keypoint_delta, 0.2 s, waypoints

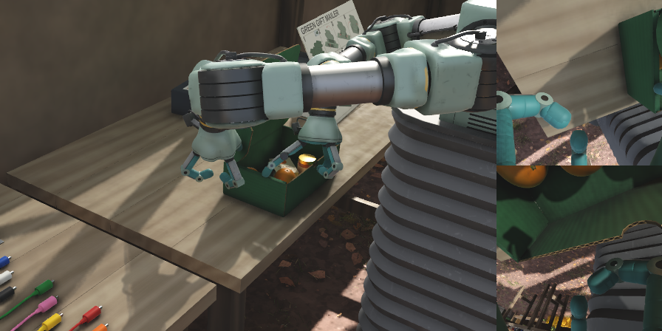R 181 684 1193, -3 93 -37, 100 3 0, 84, tips 0 -112 126, 16 10 108, -16 9 109. L -31 647 1111, 6 98 18, 34 -19 92, 82, tips 0 110 127, 16 -9 108, -16 -10 108. Base. Camera 1539, 2 48 88, 100 -5 0

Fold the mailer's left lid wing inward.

R498503500510504501501497500t500504504i500500500m500500500 L538494508475506499507497479t500504498i500500500m500500500
